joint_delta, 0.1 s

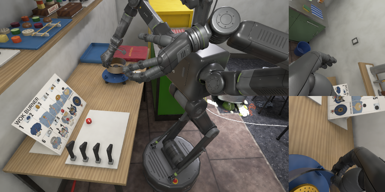R joints -14 123 -45 106 69 8 15, 309 -583 162, 2 -34 -94, 92 37 -12, 0, tips 15 42 124, 23 53 125, 6 52 125, -10 43 56, -22 42 51. L joints 17 124 31 125 -80 50 -28, 380 216 684, 68 -72 -16, -63 -68 37, 96, tips 15 12 123, 21 -106 124, 4 -106 125, -13 -107 122, -28 -104 102. Torso joints 382. Base. Camera 527 593 901, -30 -67 -68, -91 42 -1

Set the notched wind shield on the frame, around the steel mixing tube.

R477452524474437490512500t506544470i496479489m498478486r500499500l500500500 L500499499500500500499500 B500500500
